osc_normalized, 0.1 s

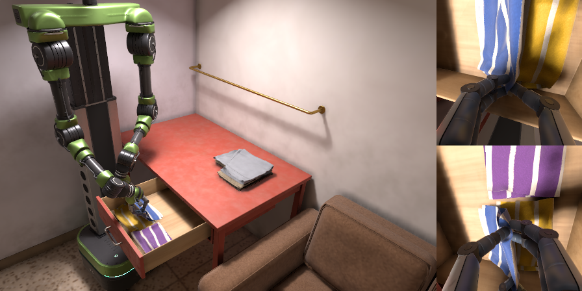R 391 -76 720, 3 24 -97, -13 -96 -24, 0, tips 0 -8 142, 12 8 144, -12 8 144. L 242 -53 720, 3 23 -97, -14 -96 -24, 0, tips 0 6 141, 12 -7 144, -12 -7 144. Base. Camera 1437 -728 1747, -57 67 -47, 75 66 4

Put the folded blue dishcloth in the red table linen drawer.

[-0.006, -0.038, -0.027, -0.041, 0.006, 0.000, 1.00, 0.000, 0.000, 0.000, 0.000, 0.000, 0.000, 0.000, 0.000, 0.000, -0.006, -0.037, -0.028, -0.042, 0.006, 0.000, 1.00, 0.000, 0.000, 0.000, 0.000, 0.000, 0.000, 0.000, 0.000, 0.000, 0.000, 0.000, 0.000]
